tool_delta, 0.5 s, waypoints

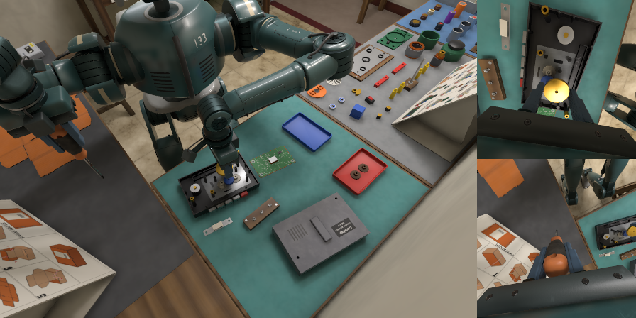R -381 426 343, -1 100 3, 91 0 41, 32. L -72 613 393, 0 100 0, -45 0 89, 47. Base. Camera 676, -4 83 56, 100 5 0

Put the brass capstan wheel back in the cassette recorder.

R500500500500500499469 L500499518500500500490 B500500500
